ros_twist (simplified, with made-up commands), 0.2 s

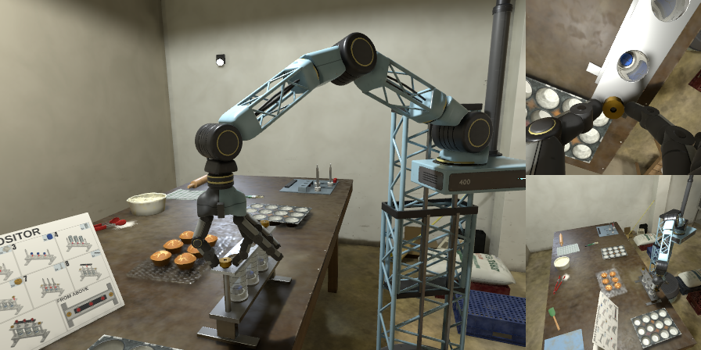R 379 -801 215, 0 0 -100, 2 100 0, 29, tips 0 -27 176, 30 125 157, 0 26 178, -30 123 158. Base. Camera 1142 -776 566, -98 9 -20, 10 99 -3

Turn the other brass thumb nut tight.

twist: {linear: {x: 0.000, y: 0.000, z: 0.000}, angular: {x: 0.00, y: 0.00, z: -0.04}}
gripper: {position: 0.011}
thumb: {thumb_x: 0.000, thumb_y: 0.004, thumb_z: 0.000}
index: {index_x: 0.000, index_y: 0.000, index_z: 0.000}
middle: {middle_x: 0.000, middle_y: -0.018, middle_z: 0.000}
ring: {ring_x: 0.000, ring_y: 0.000, ring_z: 0.000}
cmd_vel: {linear: {x: 0.000, y: 0.000}, angular: {z: 0.00}}
